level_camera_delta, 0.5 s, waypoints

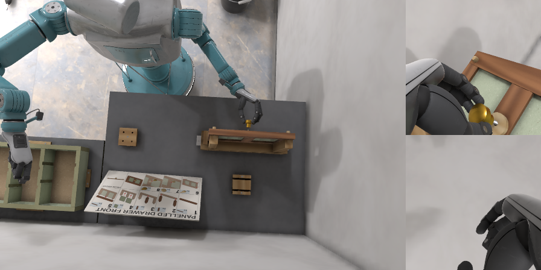R -553 975 -3, -45 51 -73, 60 -43 -67, 29, tips 16 17 107, 16 77 108, 6 44 74. L 193 1295 216, -8 0 -100, -94 34 8, 23, tips 15 -27 124, 24 -65 125, 6 -65 126. Base. Camera 2244, 0 99 12, 100 0 0

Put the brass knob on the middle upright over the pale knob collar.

R500500500500500500501t499499500i500501500m500500499 L501500498500500500485t501487497i499505498m500508497 B500500500
